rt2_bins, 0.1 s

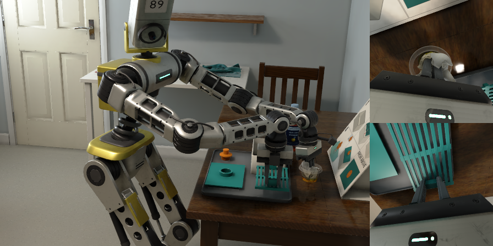R 537 -41 67, -2 8 -100, 96 28 0, 27. L 623 161 19, 17 -4 -99, -24 -97 0, 3. Base. Camera 886 -1437 736, -41 85 -32, 90 44 1

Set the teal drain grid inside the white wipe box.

0 128 128 129 128 128 128 255 128 128 128 128 128 128 242 128 128 128
